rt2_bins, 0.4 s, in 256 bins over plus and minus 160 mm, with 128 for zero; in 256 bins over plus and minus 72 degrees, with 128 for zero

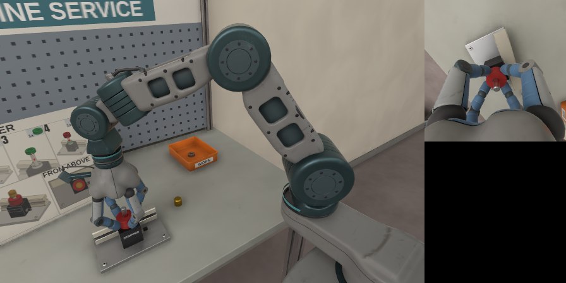R 480 350 84, 0 0 -100, 37 -93 0, 34, tips 0 -25 155, 28 0 156, 0 28 157, -25 0 156. Base. Camera -12 397 515, 75 -46 -47, -54 -84 -4

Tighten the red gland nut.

0 128 128 128 128 128 112 224 128 128 128 128 128 128 128 128 128 128 128 128 128 128 128
